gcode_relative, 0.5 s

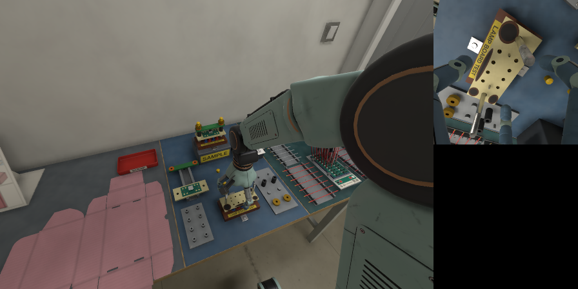R 363 -9 74, 0 0 -100, 100 2 0, 95, tips 0 -55 147, 48 28 147, -48 28 147. Base. Camera 61 181 611, 70 -26 -66, -34 -94 0

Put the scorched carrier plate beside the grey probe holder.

G91 G1 X-0.1 Y0.5 Z-16.9 A0.0 B0.0 C0.0 S83.9
M100 (thumb) 0.0 7.1 0.0
M100 (index) -6.9 -3.7 0.6
M100 (middle) 7.8 -5.2 0.0
